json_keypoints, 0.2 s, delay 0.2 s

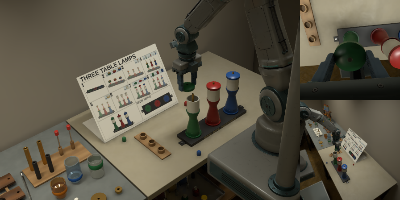R 478 17 1028, 0 1 -100, -1 -100 -1, 56. Base. Camera -512 909 1899, 67 -48 -57, -62 -78 -7
{"arm": {"points": [477.1, 15.7, 1147.9, 478.0, 55.0, 1028.3, 477.1, -21.4, 1027.6]}, "base": [0.0, 0.0, 0.000]}

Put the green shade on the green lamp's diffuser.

{"arm": {"points": [456.0, 15.0, 1143.9, 456.9, 51.3, 1024.3, 456.1, -19.1, 1023.6]}, "base": [0.1, 0.0, 0.000]}
